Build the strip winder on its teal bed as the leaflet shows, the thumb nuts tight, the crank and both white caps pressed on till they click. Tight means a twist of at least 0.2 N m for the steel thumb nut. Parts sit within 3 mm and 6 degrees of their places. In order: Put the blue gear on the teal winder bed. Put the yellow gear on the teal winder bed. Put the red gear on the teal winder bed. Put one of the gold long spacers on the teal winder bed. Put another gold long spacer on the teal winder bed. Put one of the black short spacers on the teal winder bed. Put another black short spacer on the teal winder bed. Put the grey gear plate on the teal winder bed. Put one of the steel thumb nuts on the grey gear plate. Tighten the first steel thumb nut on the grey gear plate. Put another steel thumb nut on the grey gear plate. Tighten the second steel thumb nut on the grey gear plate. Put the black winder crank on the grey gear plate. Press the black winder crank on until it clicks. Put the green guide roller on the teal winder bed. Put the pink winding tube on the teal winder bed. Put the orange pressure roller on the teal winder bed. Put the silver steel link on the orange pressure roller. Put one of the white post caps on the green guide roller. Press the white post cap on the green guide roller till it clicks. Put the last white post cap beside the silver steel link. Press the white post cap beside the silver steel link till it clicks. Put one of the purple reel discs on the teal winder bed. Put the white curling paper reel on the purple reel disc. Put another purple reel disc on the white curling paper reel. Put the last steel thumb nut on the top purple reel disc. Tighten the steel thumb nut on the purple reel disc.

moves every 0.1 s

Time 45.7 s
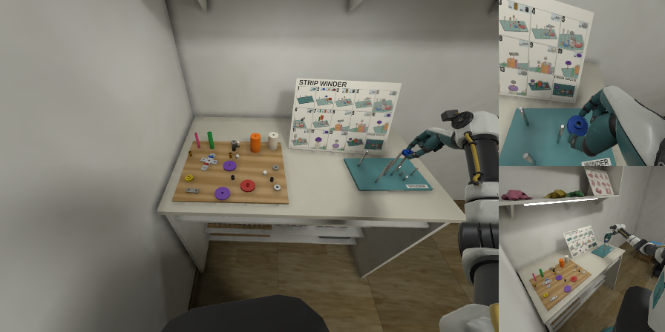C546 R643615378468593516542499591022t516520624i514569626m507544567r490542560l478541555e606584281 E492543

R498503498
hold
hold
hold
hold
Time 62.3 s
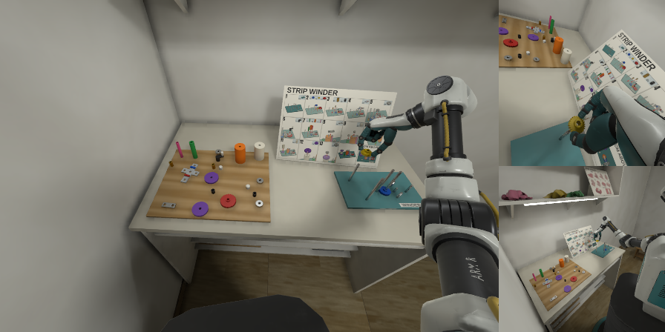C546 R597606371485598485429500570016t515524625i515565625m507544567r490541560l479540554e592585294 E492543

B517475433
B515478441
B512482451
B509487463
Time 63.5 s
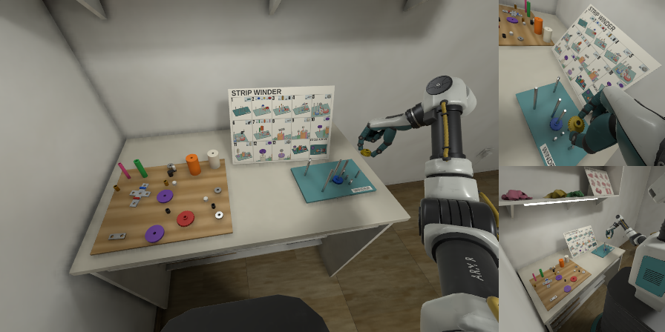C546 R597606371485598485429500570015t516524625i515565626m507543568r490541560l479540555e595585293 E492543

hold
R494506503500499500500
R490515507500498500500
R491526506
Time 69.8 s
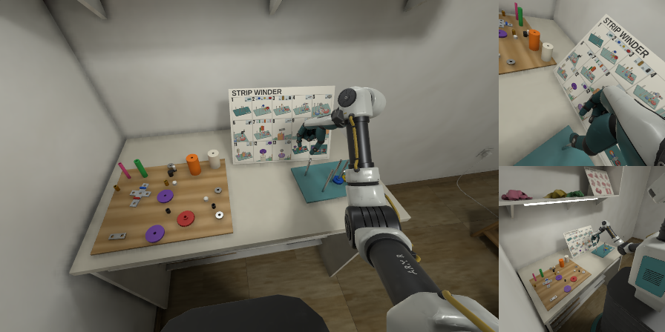C546 R547612380485598486433500574021t515522624i515572625m506543574r490540566l479539559e565603301 E492543

R443502506
R444502506501502500500
R444503506501502500500
R445504505500503500500
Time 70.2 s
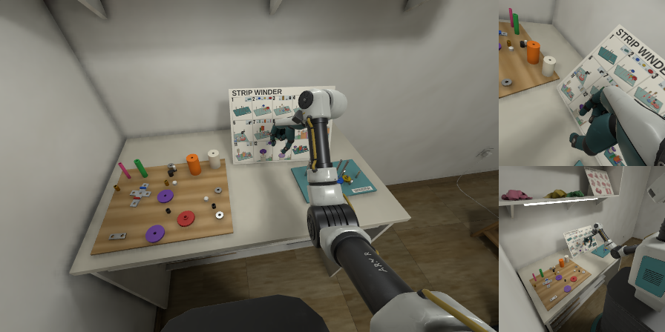C546 R523613383484598487435500576021t515522624i515572625m506543574r490540566l479539559e544605303 E492543

R445504506
R446509506500502500500
R451518505500502500500
R467533502
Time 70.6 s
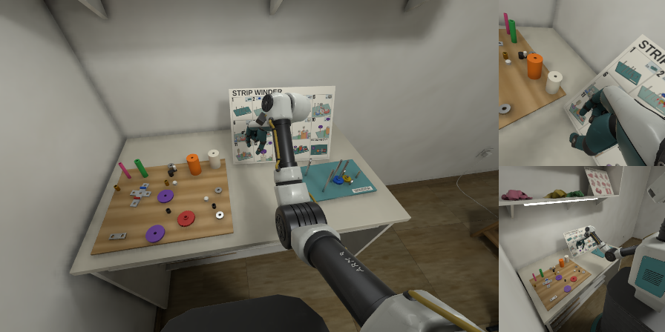C546 R502618385484598486438500578021t515522624i515572625m506543574r490540566l479539559e527603302 E492543

R484542501501501500500
R495532499
R499511499
hold
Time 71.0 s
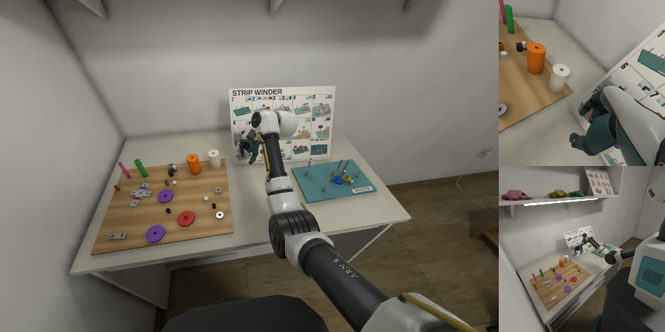C546 R498631386483598487439500579021t515522624i515572625m506543574r490540566l479539559e524606298 E492543

hold
B499500501
B492501509
B479503524
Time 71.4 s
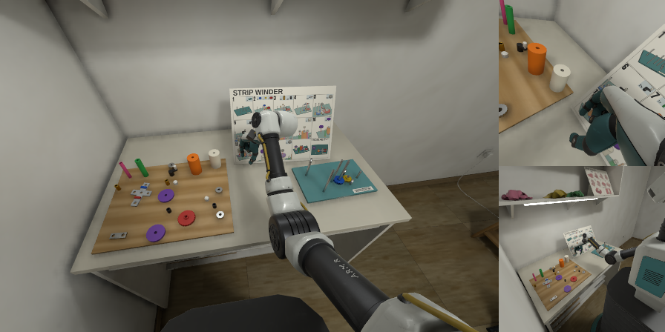C546 R498631386483598487439500579021t515522624i515572625m506543574r490540566l479539559e524606297 E492543

B464504541
B452505554
B443506564
B441506568
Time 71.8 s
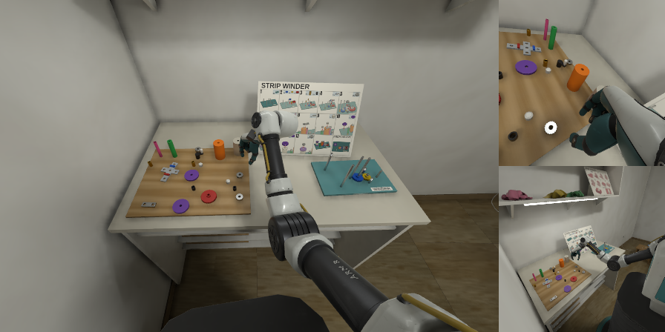C546 R498630385483598487438500579021t515522624i515572625m506543574r490540566l479539559e525607297 E492543

B442505567
B447505560
B457505549
B470503535
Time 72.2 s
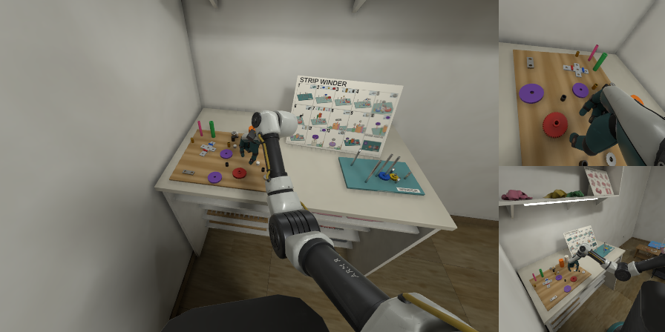C546 R498630387483598487438500579021t515522624i515572625m506543574r490540566l479539559e525606300 E492543

B485502518
hold
hold
hold
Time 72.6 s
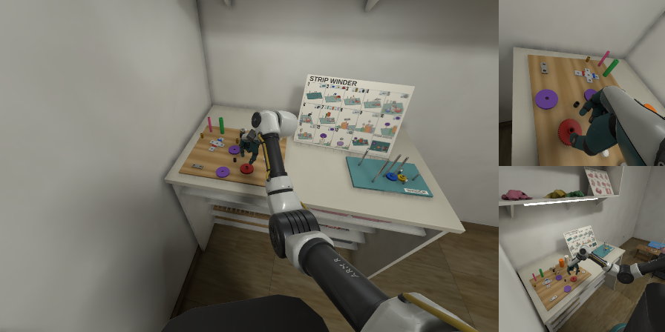C546 R498631386483598487439500579021t515522624i515572625m506543574r490540566l479539559e525606299 E492543

hold
hold
hold
hold
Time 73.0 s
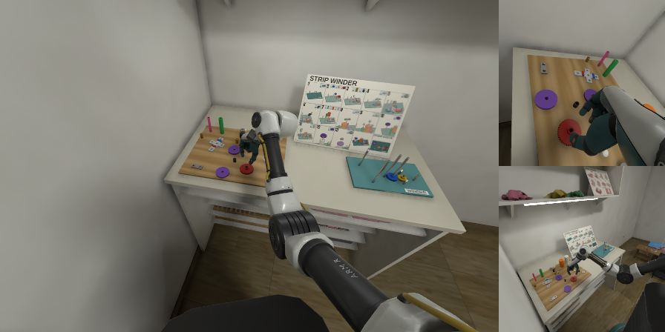C546 R498630386483598487439500579021t515522624i515572625m506543574r490540566l479539559e525607299 E492543

hold
hold
hold
Rt500490500i500510500
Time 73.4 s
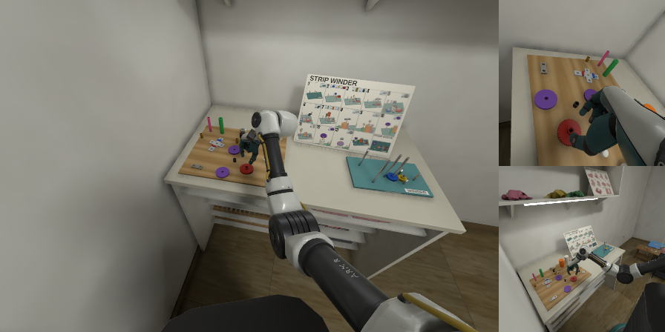C546 R498631386483598487439500579021t515522624i515572625m506543574r490540566l479539559e525606298 E492543

Rt500486500i500514500
hold
hold
hold
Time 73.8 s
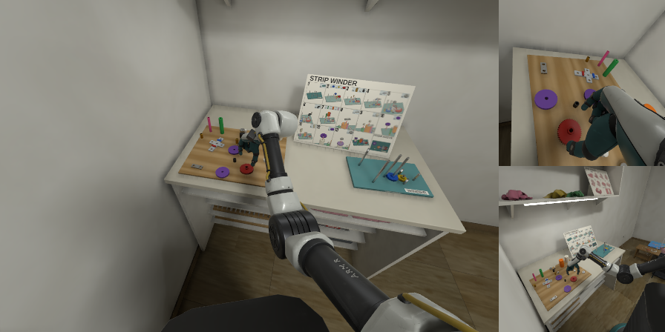C546 R498631386483598487439500579042t515508624i515586625m506543574r490540566l479539559e525606299 E492543

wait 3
R499499499
R499502499
R499505499
R500507498
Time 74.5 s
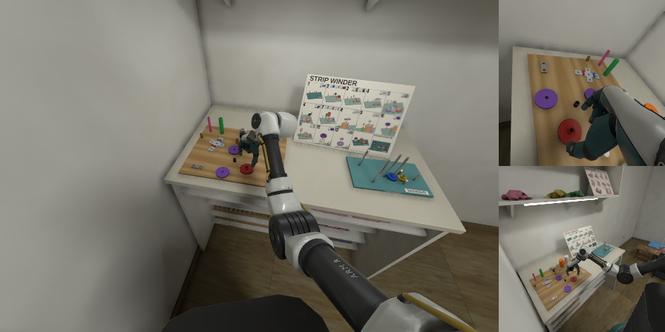C546 R498632386483598487438500579042t515508624i515586625m506543574r490540566l479539559e525607298 E492543

R500508499
R500510499
R499514499
R499518498
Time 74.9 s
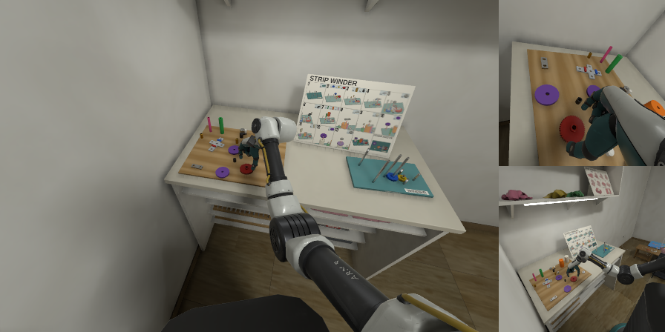C546 R498637386483598487438500579042t515508624i515586625m506543574r490540566l479539559e525608297 E492543

R499519499
R500514499
R500508499
R500502499
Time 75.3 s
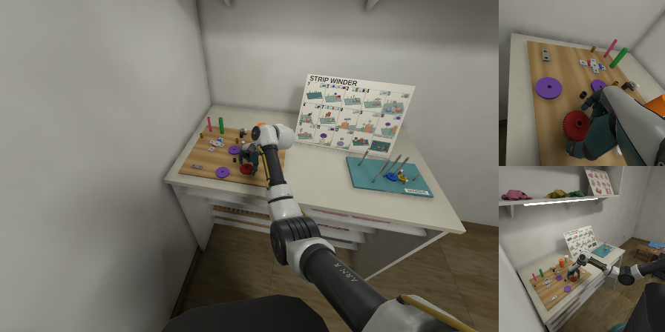C546 R498644386483598487438500579042t515508624i515586625m506543574r490540566l479539559e526609296 E492543

R499500499
hold
hold
Rt500507500i500494500
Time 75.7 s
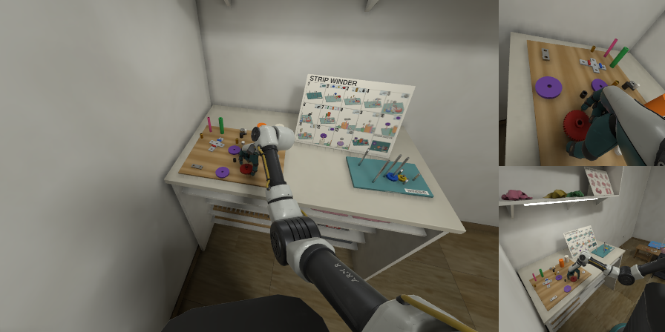C546 R498644386483598487439500579042t515508624i515586625m506543574r490540566l479539559e526609296 E492543

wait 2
Rt500504500i500495500
Rt500503500i500495500
Rt500501500i500498500
Rt501506500i501495500m500500498r500500498l500500499
Rt501508499i501492499m500500497r500500497l501500497
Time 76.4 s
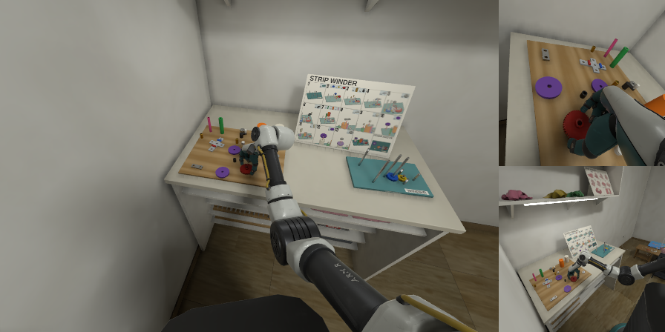C546 R498644386483598487439500579033t515513625i515579625m506543573r490540565l479539559e525609296 E492543

Rm500500497
Rt500510499i500491499m500500497r500500497l501501497
Rm500500497r500500497l501500497
Rm500500497
Ri501491499m500500497r500500497l500500498
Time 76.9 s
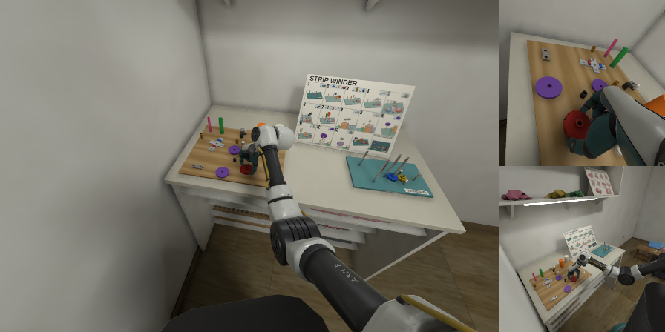C546 R498644386483598487438500579032t515514624i514578625m506543569r490540561l480539554e525609296 E492543

hold
Rm500500497r500501497l500501498
hold
R500499499t500509499m500500497l500501498
Rm500501498r499501499
hold
hold
Rm500501499r500501499l500501499
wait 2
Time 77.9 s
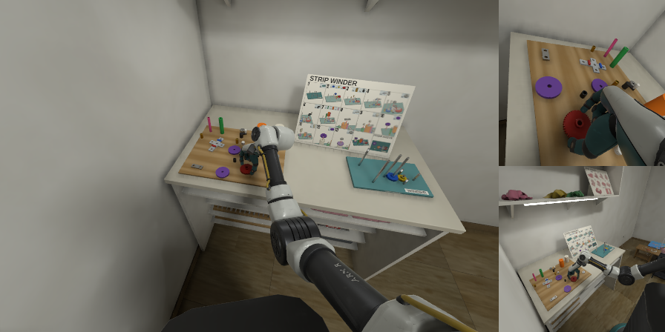C546 R498644386483598487439500579033t515514624i515578625m506545563r490542556l478542551e526609296 E492543

R499496499
R499482499
R499467499
R499457500
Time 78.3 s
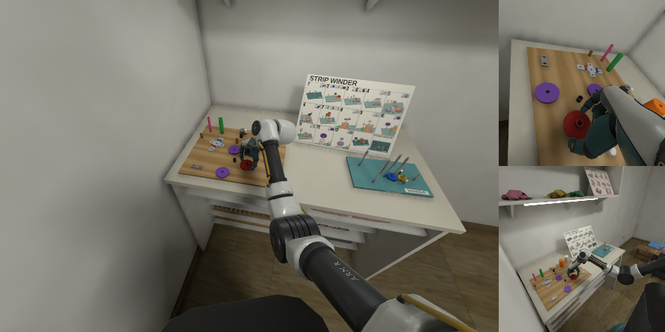C546 R498636386483598487439500579033t515514624i515578625m506545563r490542556l478542551e525608297 E492543

R501458499
R515466497500504500500
R533475496500508500500
R547484495500511500500
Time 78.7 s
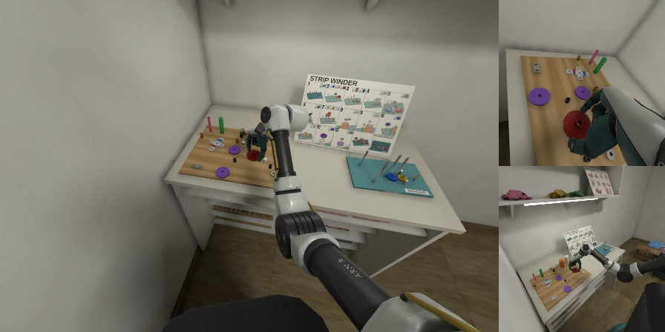C546 R507623385482598489445499583033t515514624i515578625m506545563r490542556l478542551e529607299 E492543

R553489494499512500500
R556492493499513500500
R556491494500513500500
R556492494500513500500
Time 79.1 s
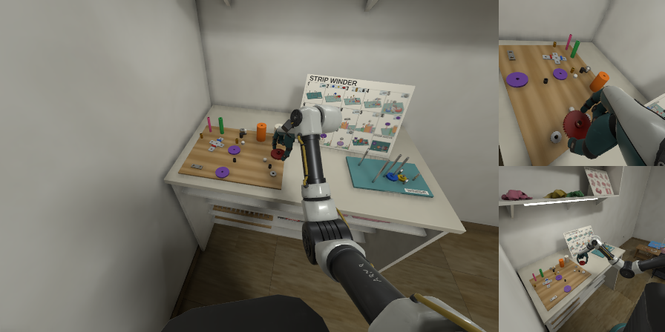C546 R530620383480598492461500592033t515514624i515578625m506545563r490542556l478542551e544612297 E492543

R556492493500513499500
R556492493500514499500
R555492494500514500500
R556492494500513500500
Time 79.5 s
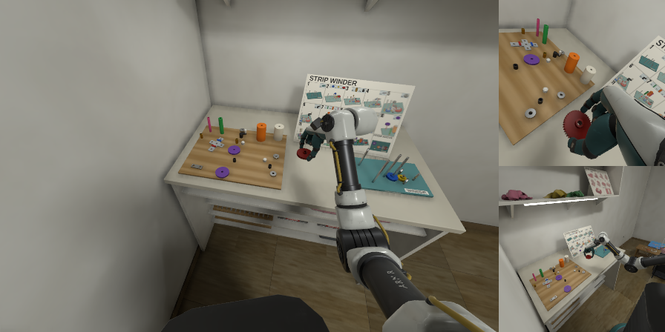C546 R554618381480598496480500598033t515514624i515578625m506545563r490542556l478542551e563612292 E492543

R556491493500513500500
R555491493500513500500
R555491494500514500500
R556491494500514500500
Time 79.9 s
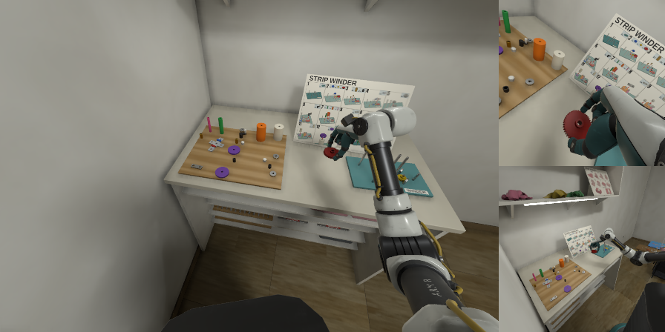C546 R577615379479598500500500600033t515514624i515578625m506545563r490542556l478542551e583608286 E492543

R556492493500513500500
R556492493500513499500
R555492493500514499500
R555491494500514500500
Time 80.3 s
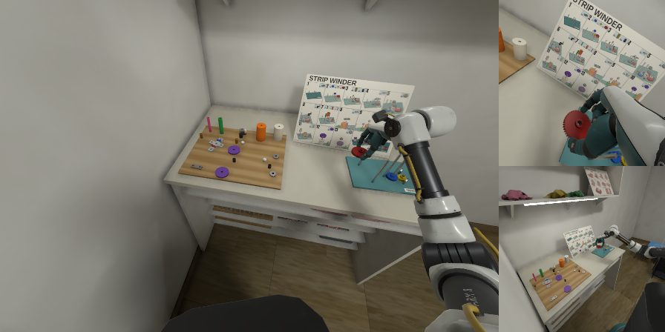C546 R601612377480598504519500598033t515514624i515578625m506545563r490542556l478542551e598599278 E492543

R555491494500513500500
R555491494500513500500
R555491493500514499500
R555491493501514499500
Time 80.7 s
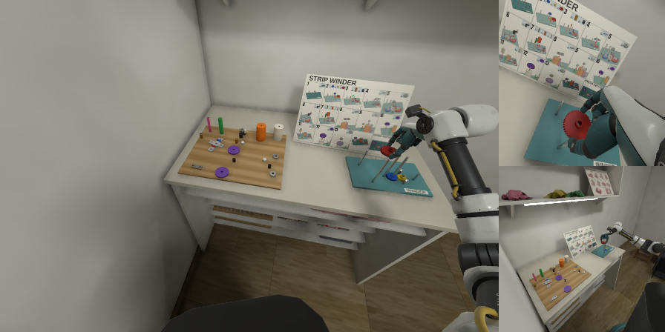C546 R624610375481598507538501593033t515514624i515578625m506545563r490542556l478542551e607590274 E492543

R555491493501514499500
R555491493500513500500
R555492493500513500500
R555498494500514499500
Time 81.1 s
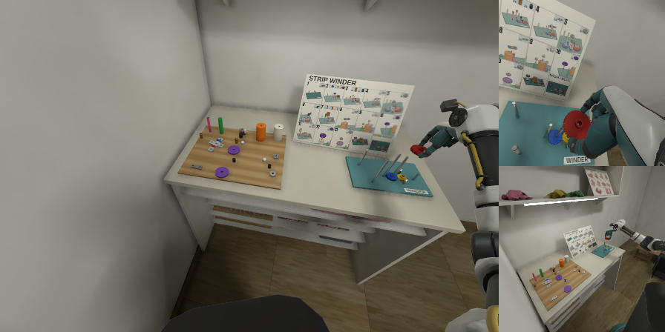C546 R648607373482598511555500584033t515514624i515578625m506545563r490542556l478542551e609584276 E492543

R550507494500513499500
R532527495500508499500
R515540497500504499500
R504532498
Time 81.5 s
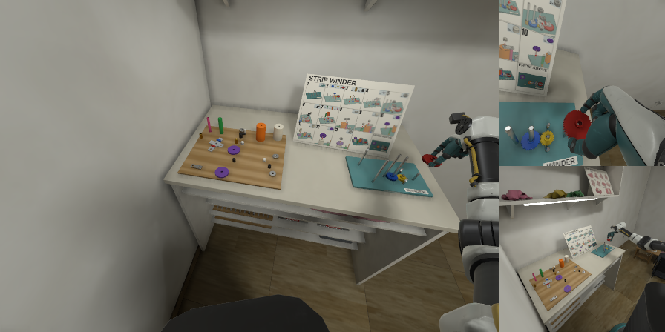C546 R661619372483598513563501577033t515514624i515578625m506545563r490542556l478542551e606584281 E492543

R499511499
R498499498
hold
hold
hold
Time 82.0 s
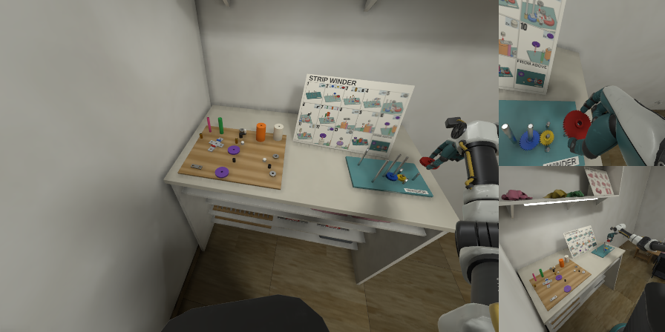C546 R661620372484598513563500577033t515514624i515578625m506545563r490542556l478542551e606585281 E492543

R498497498
R497497498
hold
hold
hold
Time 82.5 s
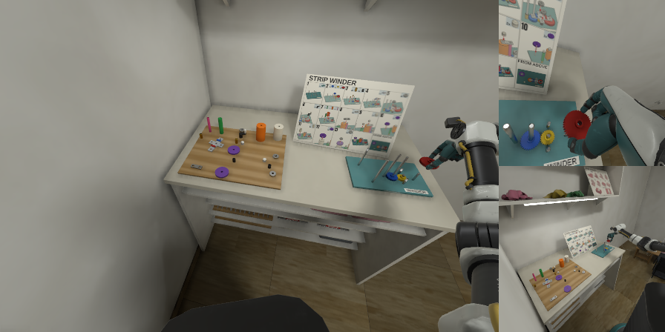C546 R660620372484598513563500577033t515514624i515578625m506545563r490542556l478542551e606585281 E492543

R499506498
R499514498
R499520498
R499520498
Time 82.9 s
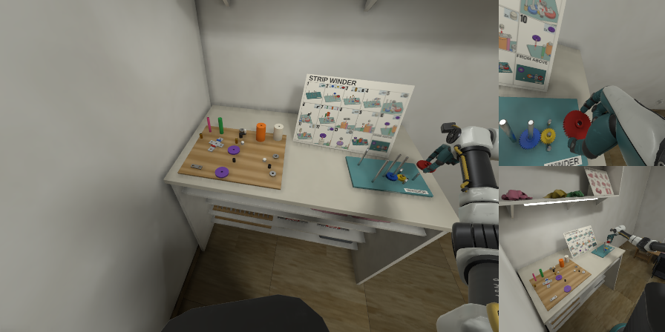C546 R661626372484598513563500577033t515514624i515578625m506545563r490542556l478542551e605586281 E492543

R498513498501501499500
hold
hold
R499496498500500500500
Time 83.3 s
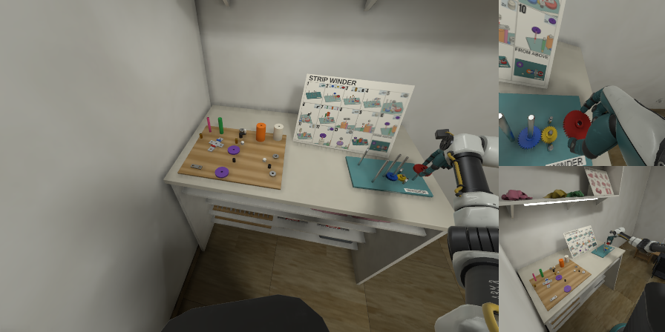C546 R661630372485598514564499577033t515514624i515578625m506545563r490542556l478542551e604588281 E492543

hold
R498498498
hold
hold
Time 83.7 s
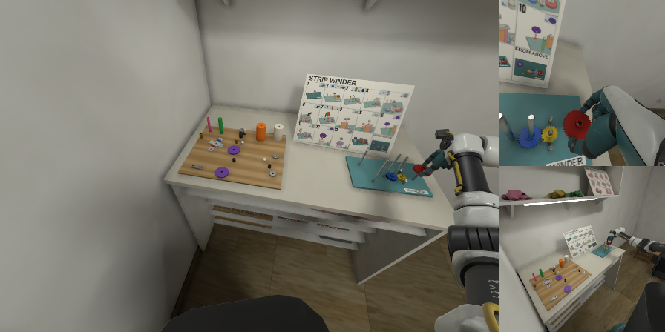C546 R661630372484598514564500577033t515514624i515578625m506545563r490542556l478542551e604588281 E492543

hold
hold
R499502498
R498507499500499500500
R498509499
